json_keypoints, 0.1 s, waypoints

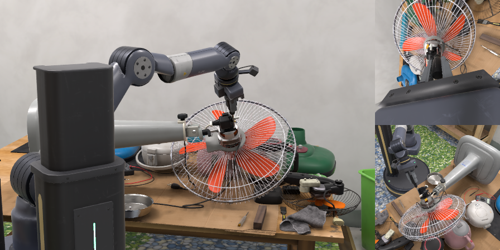R 206 -707 358, 41 -47 -78, -87 7 -50, 21. Camera -1120 416 683, 79 -57 -22, -58 -82 1
{"arm": {"points": [156.9, -650.2, 451.9, 223.5, -708.5, 368.3, 188.3, -705.7, 348.2]}}

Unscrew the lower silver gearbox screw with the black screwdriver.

{"arm": {"points": [156.4, -649.7, 451.8, 212.2, -711.0, 364.4, 198.8, -702.3, 352.0]}}
